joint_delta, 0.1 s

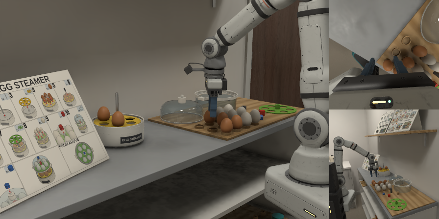R joints 66 2 126 -4 49 -38, 205 -353 100, -3 -7 -100, -42 -91 8, 54. Torso joints 433. Base. Camera 998 974 477, -41 -88 -24, -91 42 0

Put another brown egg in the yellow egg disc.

R558475542497477455500 B500500500
